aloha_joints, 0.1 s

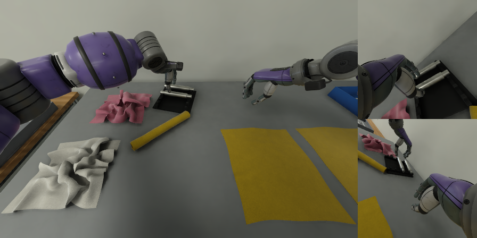R joints 110 72 -74 106 90 -50 -2, 559 -256 963, 14 10 -99, 81 57 17, 19, tips 15 30 124, 21 64 125, 4 63 125, -13 64 122. L joints 119 26 -87 83 53 -61 53, 676 34 944, 14 -3 -99, -96 22 -15, 40, tips 15 -19 124, 21 -74 125, 4 -74 125, -13 -75 122. Torso joints 360. Base. Head 0 46. Camera 187 0 1240, 70 0 -72, 0 -100 0
[2.082, 0.457, -1.517, 1.457, 0.931, -1.064, 0.925, 0.42, 0.015, -0.019, 0.124, 0.021, -0.074, 0.125, 0.004, -0.074, 0.125, -0.013, -0.075, 0.122, 1.926, 1.254, -1.289, 1.849, 1.564, -0.865, -0.036, 0.19, 0.015, 0.030, 0.124, 0.021, 0.064, 0.125, 0.004, 0.063, 0.125, -0.013, 0.064, 0.122, 0.360, 0.000, 0.000, 0.000, 0.000, 0.800]

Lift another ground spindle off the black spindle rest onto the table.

[2.069, 0.414, -1.515, 1.413, 0.932, -1.048, 0.904, 0.42, 0.015, -0.018, 0.124, 0.021, -0.074, 0.125, 0.004, -0.074, 0.125, -0.013, -0.075, 0.122, 1.926, 1.254, -1.288, 1.849, 1.565, -0.865, -0.036, 0.19, 0.015, 0.030, 0.124, 0.021, 0.064, 0.125, 0.004, 0.064, 0.125, -0.013, 0.064, 0.122, 0.360, 0.000, 0.000, 0.000, 0.000, 0.798]
